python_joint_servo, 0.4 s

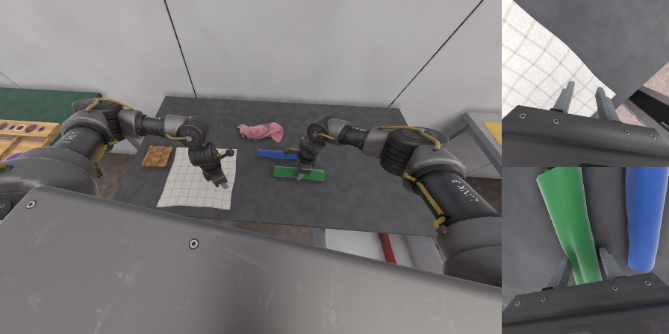R joints 70 12 -103 68 -67 -12 49, 536 -132 815, 0 0 -100, 99 11 0, 52. L joints 66 38 -96 118 -69 -26 112, 386 192 872, 2 -17 -99, -78 -61 9, 40. Torso joints 845. Base. Head 12 60. Camera 116 14 1524, 49 10 -87, 21 -98 0
right.servo_j([1.222, 0.214, -1.798, 1.192, -1.167, -0.204, 0.862])
right.gripper.move(0.052)
left.servo_j([1.148, 0.667, -1.683, 2.056, -1.196, -0.446, 1.951])
left.gripper.move(0.040)
torso.move(0.845)
base.move(0.000, 0.000, 0.000)
head.move(0.210, 1.048)

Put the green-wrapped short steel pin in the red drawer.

right.servo_j([1.222, 0.213, -1.799, 1.189, -1.160, -0.208, 0.858])
right.gripper.move(0.034)
